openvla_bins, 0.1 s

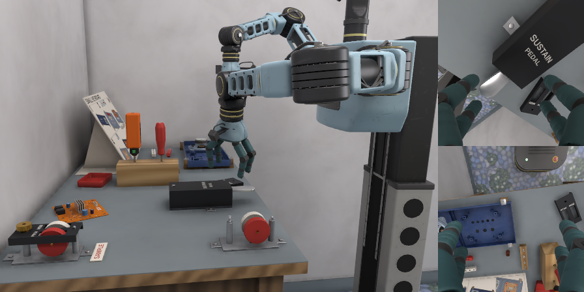R 40 -163 1266, -1 98 21, 3 21 -98, 112, tips 19 -66 131, 19 66 131, -19 66 131, -19 -66 131. L 28 52 948, -2 91 40, -82 -25 51, 76, tips 19 47 131, 19 -46 131, -19 -46 131, -19 46 131. Base. Camera 353, 1 -98 -20

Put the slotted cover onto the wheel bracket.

128 128 128 128 128 128 255 128 128 128 128 128 128 128 128 128 128 128 128 124 125 146 123 138 131 174 128 128 128 128 128 128 128 128 128 128 128 128 128 128 128
